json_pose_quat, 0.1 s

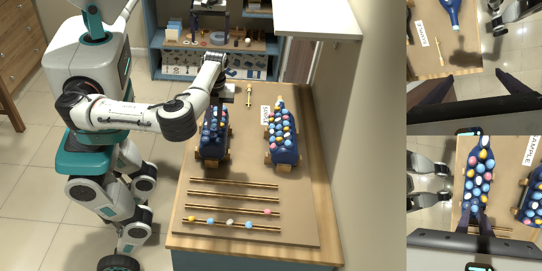R 434 -74 172, 0 0 -100, 99 -12 0, 22. L 431 383 253, 0 0 -100, -99 12 0, 128. Base. Camera 385 -976 988, 1 72 -69, 100 -1 0
{"right": {"position": [0.434, -0.074, 0.172], "rotation": [0.001, -0.748, -0.664, -0.002], "gripper": 0.022}, "left": {"position": [0.431, 0.383, 0.253], "rotation": [0.001, -0.663, 0.749, 0.001], "gripper": 0.128}, "base": [0.000, 0.000, 0.000]}

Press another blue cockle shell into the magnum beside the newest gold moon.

{"right": {"position": [0.434, -0.075, 0.172], "gripper": 0.000}}
